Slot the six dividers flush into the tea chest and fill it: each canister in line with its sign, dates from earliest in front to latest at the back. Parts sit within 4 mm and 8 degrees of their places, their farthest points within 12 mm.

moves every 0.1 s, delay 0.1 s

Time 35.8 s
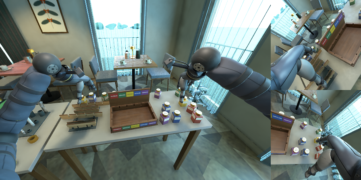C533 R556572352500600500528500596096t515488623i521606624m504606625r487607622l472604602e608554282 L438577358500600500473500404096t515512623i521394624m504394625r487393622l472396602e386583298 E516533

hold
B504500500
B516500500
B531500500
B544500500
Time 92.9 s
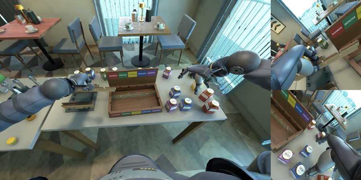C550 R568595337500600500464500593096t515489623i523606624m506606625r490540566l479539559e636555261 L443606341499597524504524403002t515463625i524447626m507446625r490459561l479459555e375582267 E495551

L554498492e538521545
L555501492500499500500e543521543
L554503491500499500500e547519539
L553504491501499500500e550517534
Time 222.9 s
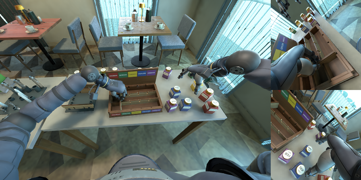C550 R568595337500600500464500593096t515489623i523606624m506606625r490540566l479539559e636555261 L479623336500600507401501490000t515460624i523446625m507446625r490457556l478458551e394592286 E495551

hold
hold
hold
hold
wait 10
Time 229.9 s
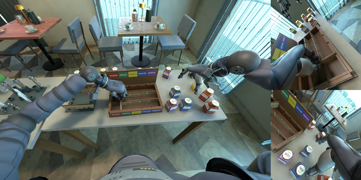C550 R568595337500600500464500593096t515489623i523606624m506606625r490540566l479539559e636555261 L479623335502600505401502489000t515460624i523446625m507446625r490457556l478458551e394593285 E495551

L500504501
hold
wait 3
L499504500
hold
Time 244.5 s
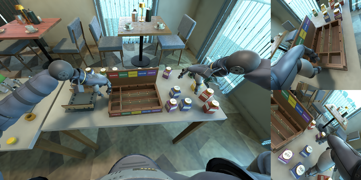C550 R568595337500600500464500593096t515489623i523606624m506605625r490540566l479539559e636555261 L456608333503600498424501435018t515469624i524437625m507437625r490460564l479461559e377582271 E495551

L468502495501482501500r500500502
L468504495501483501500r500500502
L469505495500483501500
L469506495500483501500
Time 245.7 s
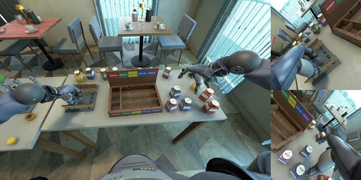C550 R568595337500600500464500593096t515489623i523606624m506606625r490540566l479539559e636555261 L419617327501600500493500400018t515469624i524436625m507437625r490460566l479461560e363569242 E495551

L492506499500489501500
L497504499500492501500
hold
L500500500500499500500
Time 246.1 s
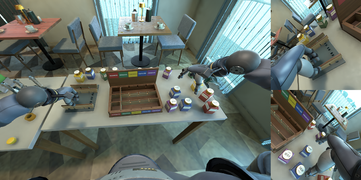C550 R568595337500600500464500593096t515489623i523606624m506606625r490540566l479539559e636555261 L417619327500600500506500400018t515469624i524436625m507437625r490460566l479461560e364570242 E495551

hold
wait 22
L500508500
L499516500
L499518499e500501499
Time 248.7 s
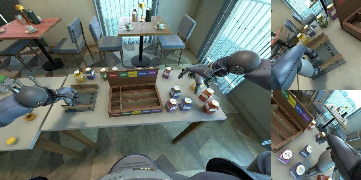C550 R568595337500600500464500593096t515489623i523606624m506605625r490540566l479539559e636555261 L417620327500600500506500400018t515469624i524436625m507437625r490460566l479461560e364571242 E495551

L499515500t500496500i500503500m500504500
L500510500t500495500i500504500m500505500
L501506499t500495500m500505500
L500502500t500495500i500504500m500505500
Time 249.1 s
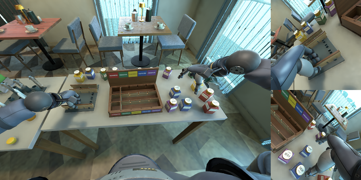C550 R568595337500600500464500593096t515489623i523606624m506606625r490540566l479539559e636555261 L417627327500600500506500400011t515466624i524439625m507441625r490460566l479461560e364572242 E495551

Lt500495500i500504500m500505500
Lt500495500i500504500m500505500
Lt500499500i500504500m500501500
Lt500500499i500504500
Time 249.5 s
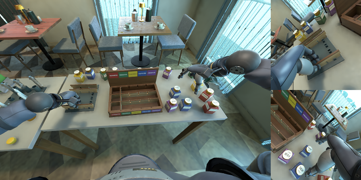C550 R568595337500600500464500593096t515489623i523606624m506605625r490540566l479539559e636555261 L417627327500600500506500400003t515462625i524444625m507445626r490460566l479461560e364572242 E495551

Lt500498499i500502500m499502499
Lt501490497i499502499m499505498r500500499l500500499
Lt501483495i499504498m499508497r500500497l501500497
Lt502479493i498507497m499509496
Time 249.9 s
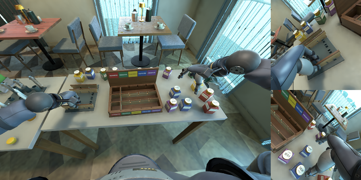C550 R568595337500600500464500593096t515489623i523606624m506606625r490540566l479539559e636555261 L417627327500600500506500400002t515462624i524445625m506445626r490460566l478461559e364572242 E495551

L500499500500501500500t502481493m499510495r500500497
L501495499500503500500r500500497l501500497
L503490498500506500500t502483494i498508497r500500497
L509486496500510500500r500500497
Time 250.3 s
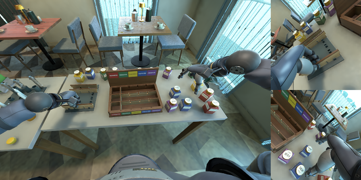C550 R568595337500600500464500593096t515489623i523606624m506606625r490540566l479539559e636555261 L417626327500600500504500400000t515460624i523445625m506445626r490460562l479461556e364571242 E495551

L515483493500514500500r500500497l500500498
L522482491500516500500
L528483491500517500500
L533486491500517500500t501482493i499509496m500508496r499499498l500499498
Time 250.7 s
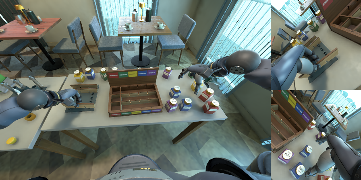C550 R568595337500600500464500593096t515489623i523606624m506606625r490540566l479539559e636555261 L425618324499600500482500402000t515460625i523444625m506446625r491460559l479461553e363569243 E495551

L535487493500517500500
L537489494499518500500
L538490496499518499500t500482493r500498499l500499499
L539491499500518499500
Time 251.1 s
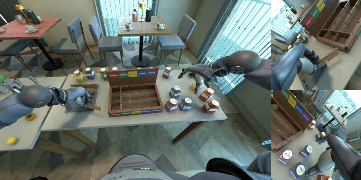C550 R568595337500600500464500593096t515489623i523606624m506605625r490540566l479539559e636555261 L440613320499600500456500410000t515460625i523445625m506446625r490460557l479460552e367575252 E495551

L539493502500517500500
L539494504500517500500
L539495507500517499500
L539496509500517499500
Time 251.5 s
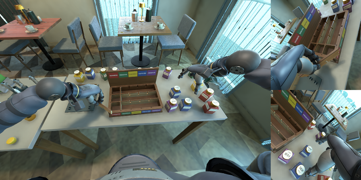C550 R568595337500600500464500593096t515489623i523606624m506606625r490540566l479539559e636555261 L457610321500600500434500425000t515460625i523445625m506446626r490458556l478459551e375583267 E495551

L538497511500518500500
L536498513500518500500
L535499516500517500500
L533501518501517499500e527501529
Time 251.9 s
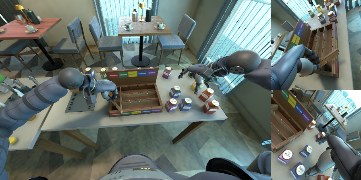C550 R568595337500600500464500593096t515489623i523606624m506606625r490540566l479539559e636555261 L474609326500600500416499445000t515460625i523445625m506446626r490458556l478459551e388587282 E495551

L531502518501517499500
L528503519500517500500
L525505519500517500500
L520507517500516499500
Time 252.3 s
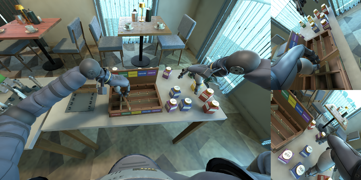C550 R568595337500600500464500593096t515489623i523606624m506605625r490540566l479539559e636555261 L487610335499600500405499469000t515460625i523445625m506446626r490458556l478459551e400587293 E495551

L514507514501515499500
L508507508501512500500
L503506503500508500500
L500503501
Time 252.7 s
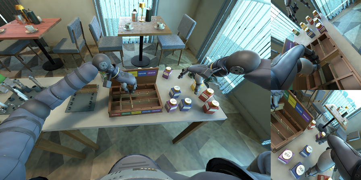C550 R568595337500600500464500593096t515489623i523606624m506606625r490540566l479539559e636555260 L493613339500600500401500487000t515460625i523445625m506446626r490458556l478459551e406587297 E495551

L500501500
L500500500501500500500
hold
hold
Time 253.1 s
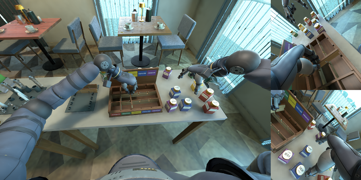C550 R568595337500600500464500593096t515489623i523606624m506606625r490540566l479539559e636555261 L493614340500600500400500491000t515460625i523445625m506446626r490458556l478459551e406588297 E495551

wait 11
Lt499482493m500508496r500499499l500499500
hold
hold
hold
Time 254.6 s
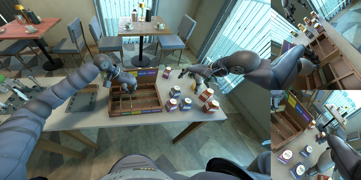C550 R568595337500600500464500593096t515489623i523606624m506605625r490540566l479539559e636555261 L493614340500600500400500491000t514460625i523445625m507445626r490457556l478458551e406588297 E495551

hold
hold
hold
hold
hold
hold
hold
hold
hold
hold
hold
hold
hold
hold
hold
hold
hold
hold
hold
Lt501482493
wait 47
L499502500500500501500
L498504501501500502500t502482493i499508497m498510496
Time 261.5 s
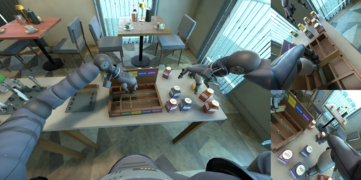C550 R568595337500600500464500593096t515489623i523606624m506605625r490540566l479539559e636555261 L493614340499600500400499491000t515460625i523445625m507445626r490457556l478458551e406588297 E495551

L499503501501500502500
hold
L500500500
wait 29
Lt501483493i497509497m500510495
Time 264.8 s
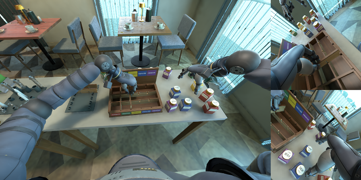C550 R568595337500600500464500593096t515489623i523606624m506605625r490540566l479539559e636555261 L492615340498600501400498490000t515460625i524445625m506445626r490457556l478458551e407588297 E495551

hold
hold
hold
hold
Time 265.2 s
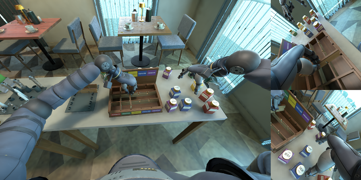C550 R568595337500600500464500593096t515489623i523606624m506605625r490540566l479539559e636555261 L492615340498600501400498490000t515461624i523445625m507446626r490457556l478458551e407588297 E495551

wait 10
L500500500501502499500
L500501500502503499500
L500503500
L500504499
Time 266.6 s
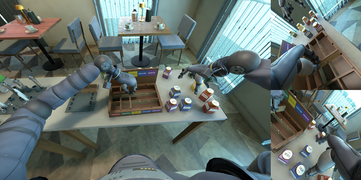C550 R568595337500600500464500593096t515489623i523606624m506606625r490540566l479539559e636555261 L492616340499600503400499493000t515461624i523445625m507446626r490457556l478458551e406588297 E495551

L500507499
L500509500
L499510500
L499510500
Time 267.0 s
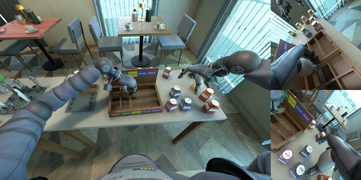C550 R568595337500600500464500593096t515489623i523606624m506606625r490540566l479539559e636555261 L492619340499600503400499493000t515460624i523445625m507446626r490457556l478458551e406590296 E495551

L500507500t500483494
L500503500
hold
hold
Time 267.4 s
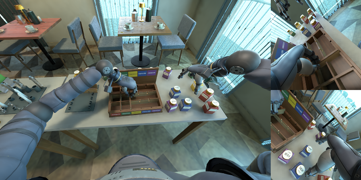C550 R568595337500600500464500593096t515489623i523606624m506606625r490540566l479539559e636555261 L492621340499600503400499493000t515461625i523445625m507446626r490457556l478458551e406590295 E495551

hold
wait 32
L500501500500500498500
L500503500500500497500
L502503500500499503500
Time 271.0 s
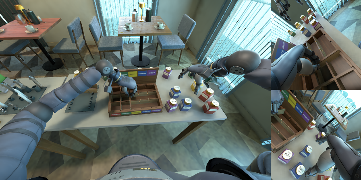C550 R568595337500600500464500593096t515489623i523606624m506605625r490540566l479539559e636555261 L492621340500600503400501493000t515461625i523445625m507446626r490457556l478458551e406591295 E495551

L503503501499499508500
L501502501500500502500
L498502500501500492500i499507497m499509495
L494502500501500487500
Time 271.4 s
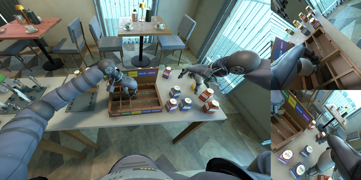C550 R568595337500600500464500593096t515489623i523606624m506605625r490540566l479539559e636555261 L492621340498600503400498493000t514461625i523446625m507446626r490457556l478458551e406591295 E495551

L494503500501500488500
L498503500501500498500
L502504500499500507500
L503504501499500507500
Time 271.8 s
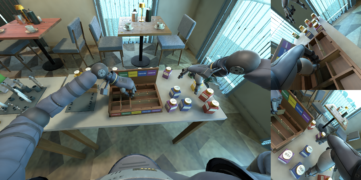C550 R568595337500600500464500593096t515489623i523606624m506606625r490540566l479539559e636555261 L492622340509600504401509493000t515459624i524444625m507445626r490457556l478458551e404593292 E495551

L501505501
hold
hold
hold
hold
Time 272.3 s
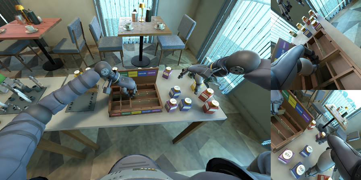C550 R568595337500600500464500593096t515489623i523606624m506606625r490540566l479539559e636555261 L492622340503600504400503493000t515460625i524445625m507445626r490457556l478458551e405592294 E495551

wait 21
L499504500500500499500t502473488i497514494m498515492r500500501
L498503500500500497500t505460476i495521489m497522486l501501501
L497503500500500493500t506458474i495522488m498523485
L496503500501499492500m499524485
